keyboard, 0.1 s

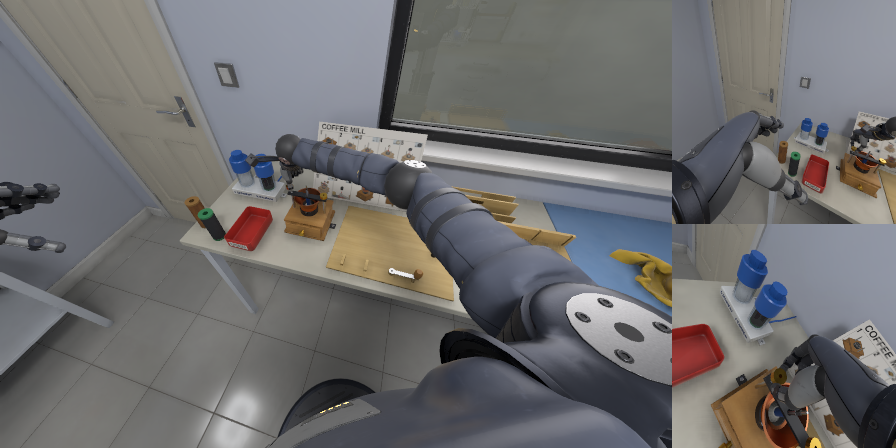R -158 499 614, 0 100 0, -26 0 96, 10, tips 17 29 124, 16 64 125, 7 45 63, -10 43 56, -22 42 51. L -470 271 251, 53 65 54, 50 28 -82, 96, tips 15 12 123, 21 -106 124, 4 -106 125, -13 -107 122, -28 -104 102. Base. Head -24 49. Camera 672, 0 75 66, 100 0 0

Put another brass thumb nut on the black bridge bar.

R> d1 f2 x10
